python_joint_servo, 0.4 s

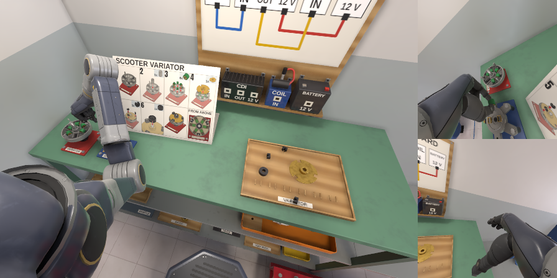R joints 97 50 -26 130 71 -100 27, 339 -409 1130, 46 15 -87, 81 -46 36, 96, tips 15 -12 123, 21 106 124, 4 106 125, -13 107 122, -28 104 102. L joints 31 45 2 81 -40 -110 57, 426 548 944, 1 0 -100, 31 -95 1, 3, tips 15 -33 124, 16 -57 125, 6 -45 62, -10 -43 56, -22 -42 51. Torso joints 568. Base. Head 18 52. Camera 104 23 1422, 59 19 -78, 31 -95 0
right.servo_j([1.690, 0.879, -0.449, 2.277, 1.245, -1.740, 0.475])
right.gripper.move(0.096)
right.move_thumb(0.015, -0.012, 0.123)
right.move_index(0.021, 0.106, 0.124)
right.move_middle(0.004, 0.106, 0.125)
right.move_ring(-0.013, 0.107, 0.122)
right.move_little(-0.028, 0.104, 0.102)
left.servo_j([0.533, 0.781, 0.037, 1.415, -0.691, -1.920, 0.994])
left.gripper.move(0.003)
left.move_thumb(0.015, -0.033, 0.124)
left.move_index(0.016, -0.057, 0.125)
left.move_middle(0.006, -0.045, 0.062)
left.move_ring(-0.010, -0.043, 0.056)
left.move_little(-0.022, -0.042, 0.051)
torso.move(0.568)
base.move(0.000, 0.000, 0.000)
head.move(0.315, 0.900)

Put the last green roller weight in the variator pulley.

left.servo_j([0.686, 0.929, 0.100, 1.082, -0.740, -1.813, 1.068])
left.gripper.move(0.000)
left.move_thumb(0.017, -0.047, 0.120)
left.move_index(0.018, -0.044, 0.120)
head.move(0.313, 0.899)
